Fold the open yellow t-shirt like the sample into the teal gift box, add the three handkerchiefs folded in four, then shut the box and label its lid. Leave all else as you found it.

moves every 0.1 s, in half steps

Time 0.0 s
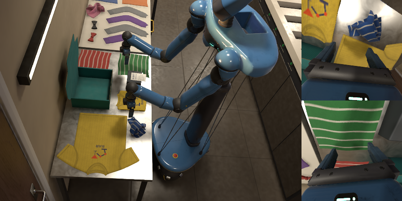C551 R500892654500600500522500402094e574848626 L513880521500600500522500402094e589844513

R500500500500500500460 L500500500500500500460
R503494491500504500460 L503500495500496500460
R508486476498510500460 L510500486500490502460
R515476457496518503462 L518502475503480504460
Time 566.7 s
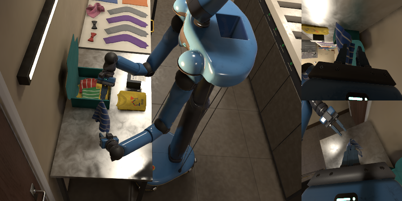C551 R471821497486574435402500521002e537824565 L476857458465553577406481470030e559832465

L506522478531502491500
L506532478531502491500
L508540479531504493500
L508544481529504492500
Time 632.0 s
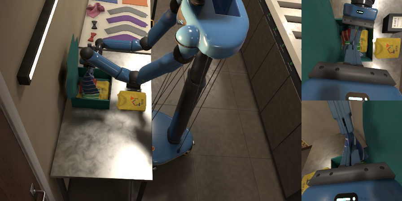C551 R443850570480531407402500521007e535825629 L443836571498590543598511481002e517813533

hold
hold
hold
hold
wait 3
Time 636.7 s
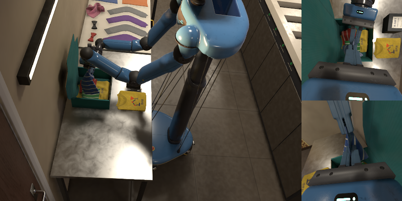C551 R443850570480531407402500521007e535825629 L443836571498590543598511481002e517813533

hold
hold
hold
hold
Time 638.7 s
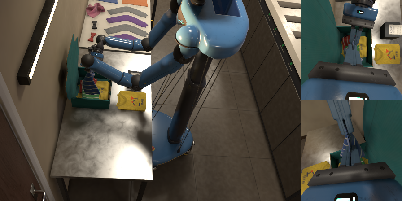C551 R445849572478549416403493521007e537826628 L445834570497580560597516484002e521817528

R505492508530502503500 L508496495530500505500
R505492508530502503500 L508496495532500503500
R507490509530500505500 L508496495532500503500
R507490509530500505500 L508496495530502505500
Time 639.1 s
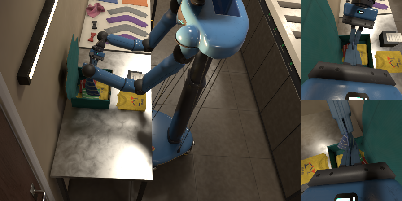C551 R446847574476566429403485519007e538826625 L447833569495563577597522488002e526820523

R507490509530502503500 L508498495530502505500
R507490509530502503500 L508498497530500503500
R507490509530500503500 L508500497530500503500
R507492509530500505500 L508500497530500505500
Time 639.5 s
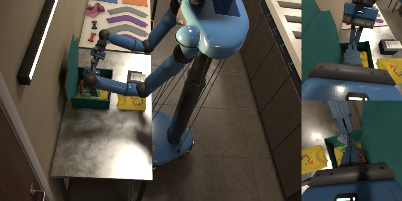C551 R448845576473580446404478516007e537826622 L448833568494544589596527493002e530823520

R507492509530500505500 L508502497530500505500
R507492509530500503500 L510502499530502505500
R507490509530502503500 L508502499530502503500
R507490509530502503500 L508504499530500503500
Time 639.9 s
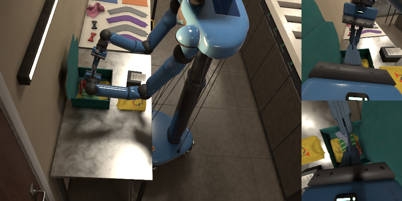C551 R449843578470589466405472511007e536825619 L450834567494523597595531499002e533824518

R507492507530500503500 L508504499530500505500
R507492507532500505500 L508504501530500505500
R507490509532500505500 L508502501532502503500
R507490509528502502500 L508504501530502503500
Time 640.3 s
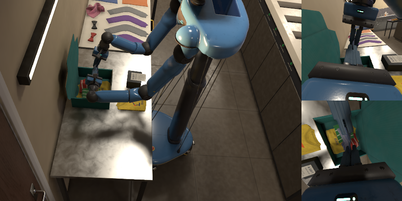C551 R451841580467594488406468504007e535823614 L452835567494499600594533506002e534825518

R507494507524502502500 L506504502522500504500
R506496504518500502500 L504502502516500503500
L504500500508500501500
R500498502502500500500 L502500500
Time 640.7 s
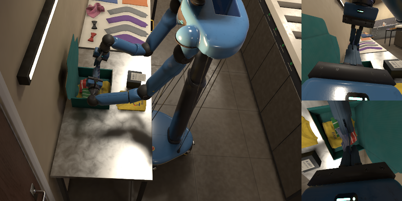C551 R452840581466594500406466501007e535823611 L453835567494486599593534510002e533824518

L500500502500500500500
hold
hold
hold
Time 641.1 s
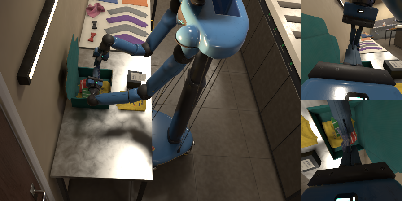C551 R452840581466594500406466501007e535823611 L453835568494486599594534510002e533824518

hold
hold
hold
hold
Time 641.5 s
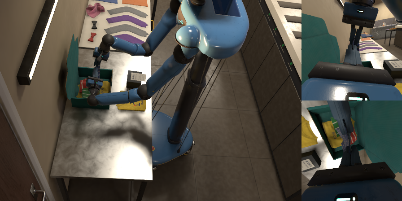C551 R452840581466594500406466501007e535823611 L453835568494486599594534510002e533824518

hold
hold
L502500498500500500518
hold
hold
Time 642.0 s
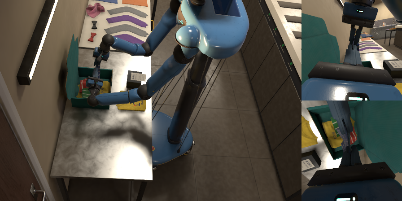C551 R452840581466594500406466501007e535823611 L453835567494486599594534510002e533824518

hold
hold
hold
hold
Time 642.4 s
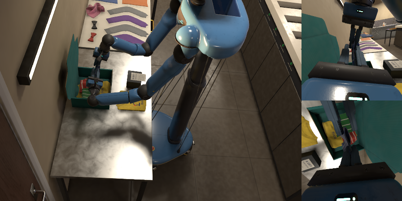C551 R452840581466594500406466501007e535823611 L453835567494486599594534510020e533824518

hold
hold
hold
hold
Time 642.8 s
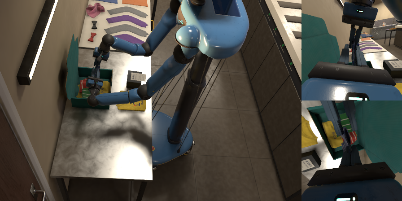C551 R452840581466594500406466501007e535823611 L453835567494486599594534510020e533824518

hold
hold
hold
hold
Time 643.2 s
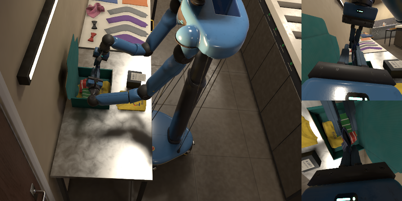C551 R452840581466594500406466501007e535823611 L453835567494486599594534510020e533824518

L501500488
L500504474
L501506460
L504506452498498498500
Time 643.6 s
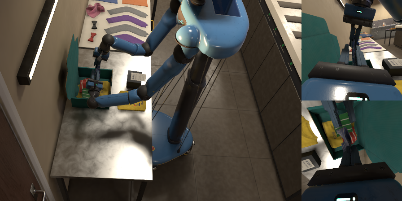C551 R452840581466594500406466501007e535823611 L453836562494486599594534510020e533824516

L508506451493492491500
L512506453487486485500
L516504455486482481500
L520504458486482481500
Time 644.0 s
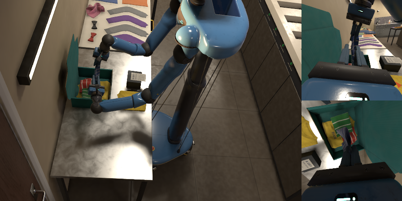C551 R452840581466594500406466501007e535823611 L455838551484495599595525517020e541828514

L521508460485482483500
L521508462485482483500
R500500500 L519510461486482481500
L519512459486482481500
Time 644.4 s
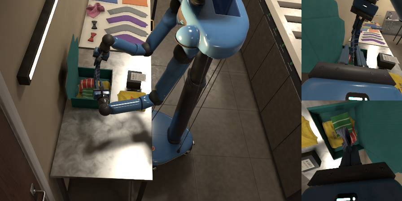C551 R452840581466594500406466501007e535823611 L460840543471510595595514528020e552831514

L521512462485484483500
L521514464485484483500
L521516464485482483500
L521516466485484483500
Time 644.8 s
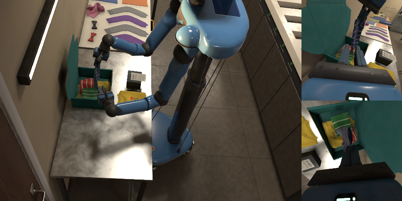C551 R452840581466594500406466501007e535823611 L465843534460525588592505540020e560833516

L518514471489486485500
L514510481493490489500
L507506491
L502502498498500498500
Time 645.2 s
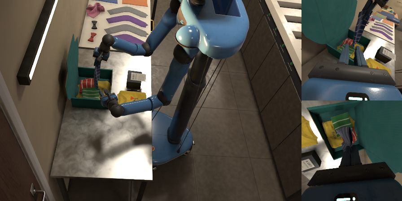C551 R452840581466594500406466501007e535823611 L468845529456533584589500546020e564834517

hold
hold
hold
hold
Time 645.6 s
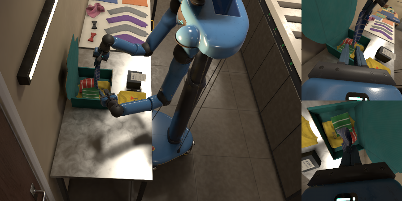C551 R452840581466594500406466501007e535823611 L468845529457534584589500546020e564834517

hold
hold
hold
hold
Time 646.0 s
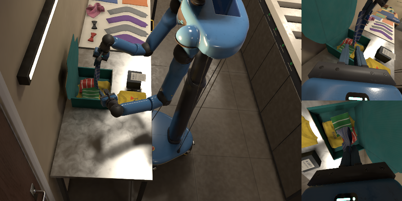C551 R452840581466594500406466501007e535823611 L468845530457534584589500546020e564834517

hold
hold
hold
hold
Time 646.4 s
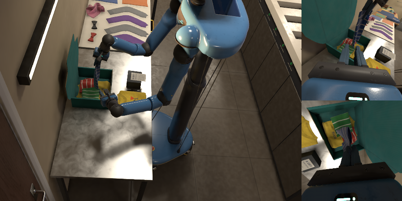C551 R452840581466594500406466501007e535823611 L468845530457534584589500546020e564834517

hold
hold
hold
hold
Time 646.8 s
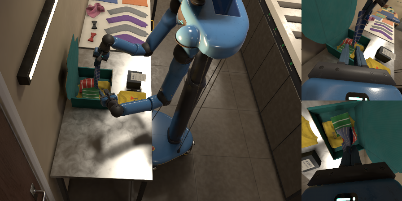C551 R452840581466594500406466501007e535823611 L468845530457534584589500546020e564834517

hold
hold
hold
hold
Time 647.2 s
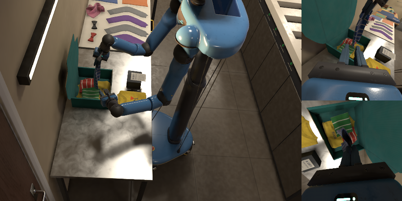C551 R452840581466594500406466501007e535823611 L468845530457534584589500546020e564834517

hold
hold
hold
hold
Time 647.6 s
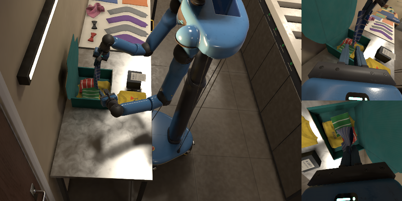C551 R452840581466594500406466501007e535823611 L468845530457534584589500546020e564834517

hold
hold
hold
hold
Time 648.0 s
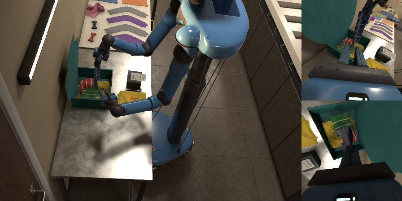C551 R452840581466594500406466501007e535823611 L468845530457534584589500546020e564834517

hold
hold
hold
hold
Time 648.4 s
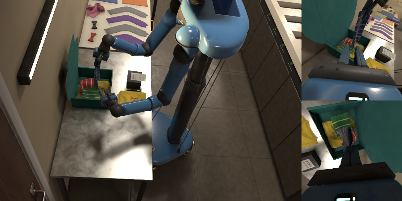C551 R452840581466594500406466501007e535823611 L468845530457534584589500546020e564834517

hold
hold
hold
hold
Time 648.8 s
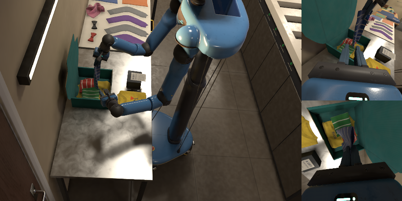C551 R452840581466594500406466501007e535823611 L468845530457534584589500546020e564834517

hold
hold
hold
hold
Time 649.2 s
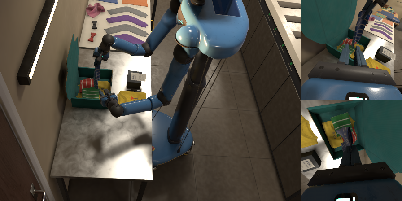C551 R452840581466594500406466501007e535823611 L468845530457534584589500546020e564834517

hold
hold
hold
hold
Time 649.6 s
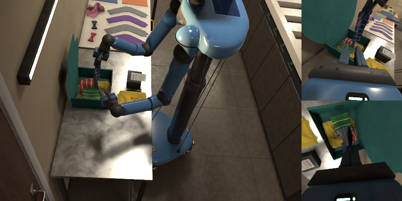C551 R452840581466594500406466501007e535823611 L468845530457534584589500546020e564834517

hold
hold
hold
hold
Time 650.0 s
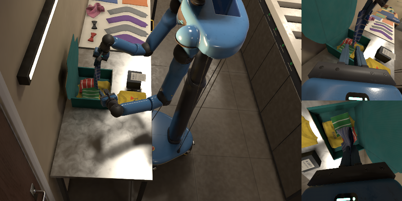C551 R452840581466594500406466501007e535823611 L468845530457534584589500546020e564834517

hold
hold
hold
hold
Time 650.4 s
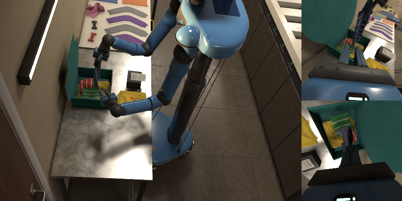C551 R452840581466594500406466501007e535823611 L468845530457534584589500546020e564834517

hold
hold
hold
hold
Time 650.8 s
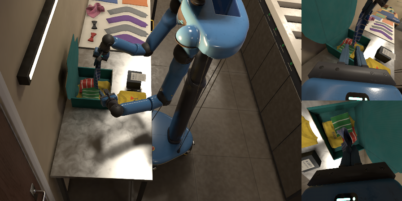C551 R452840581466594500406466501007e535823611 L468845530457534584589500546020e564834517

hold
hold
hold
hold
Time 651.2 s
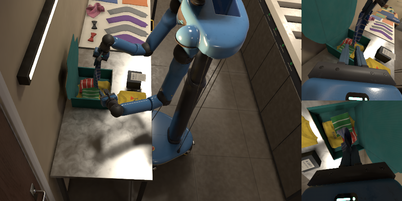C551 R452840581466594500406466501007e535823611 L468845530457534584589500546020e564834517

hold
hold
hold
hold
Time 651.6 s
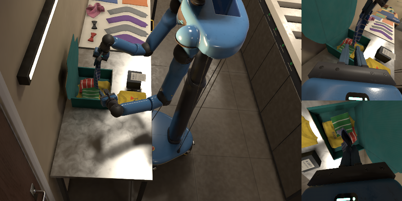C551 R452840581466594500406466501007e535823611 L468845530457534584589500546020e564834517

hold
hold
hold
hold
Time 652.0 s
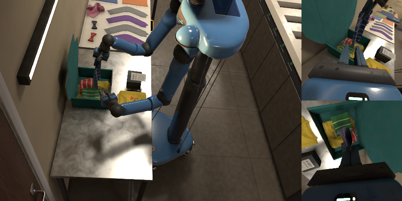C551 R452840581466594500406466501007e535823611 L468845530457534584589500546020e564834517

hold
hold
hold
hold
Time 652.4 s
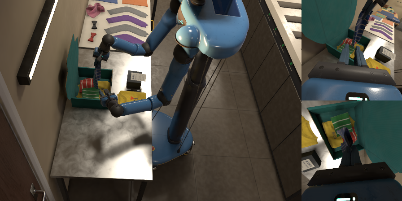C551 R452840581466594500406466501007e535823611 L468845530457534584589500546020e564834517

hold
hold
hold
hold
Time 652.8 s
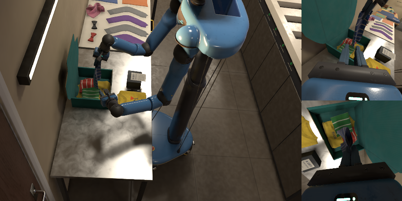C551 R452840581466594500406466501007e535823611 L468845530457534584589500546020e564834517

hold
hold
hold
hold
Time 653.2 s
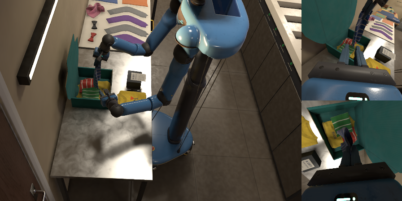C551 R452840581466594500406466501007e535823611 L468845530457534584589500546020e564834517

hold
hold
hold
hold
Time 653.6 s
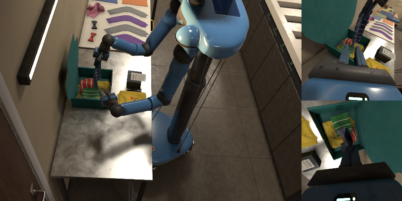C551 R452840581466594500406466501007e535823611 L468845530457534584589500546020e564834517

hold
hold
hold
hold
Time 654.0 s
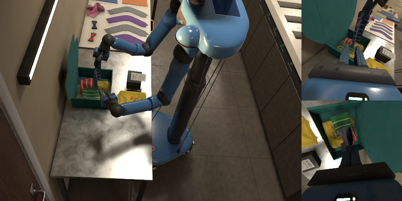C551 R452840581466594500406466501007e535823611 L468845530457534584589500546020e564834517

hold
hold
hold
hold
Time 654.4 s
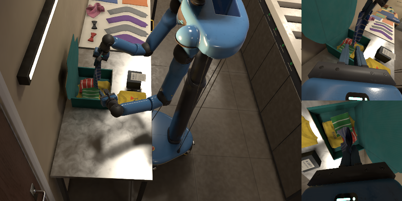C551 R452840581466594500406466501007e535823611 L468845530457534584589500546020e564834517

hold
hold
hold
hold
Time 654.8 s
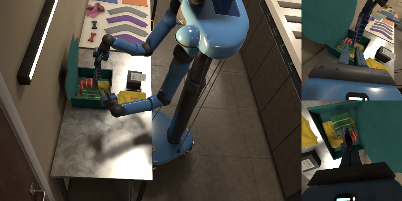C551 R452840581466594500406466501007e535823611 L468845530457534584589500546020e564834517

hold
hold
hold
hold
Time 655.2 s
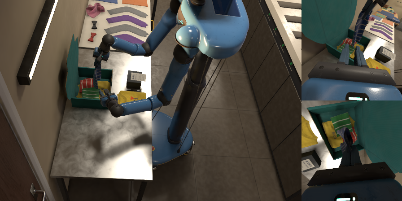C551 R452840581466594500406466501007e535823611 L468845530457534584589500546020e564834517

hold
hold
hold
hold
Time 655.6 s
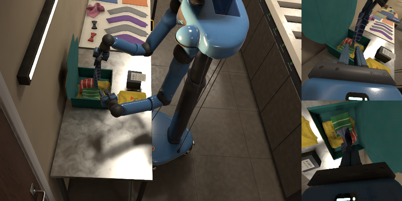C551 R452840581466594500406466501007e535823611 L468845530457534584589500546020e564834517

hold
hold
hold
hold
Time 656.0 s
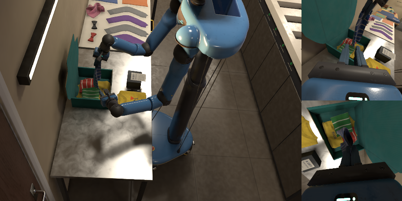C551 R452840581466594500406466501006e535823611 L468845530457534584589500546020e564834517

hold
hold
hold
hold
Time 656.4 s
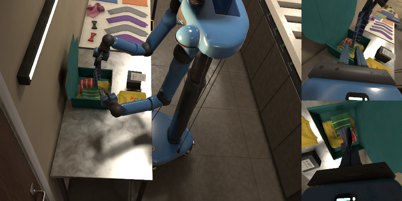C551 R452840581466594500406466501007e535823611 L468845530457534584589500546020e564834517

hold
hold
hold
hold
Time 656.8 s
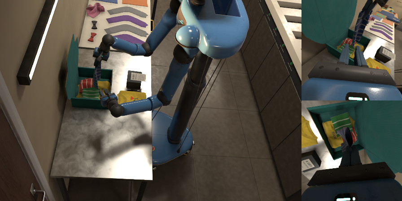C551 R452840581466594500406466501007e535823611 L468845530457534584589500546020e564834517

hold
hold
hold
hold
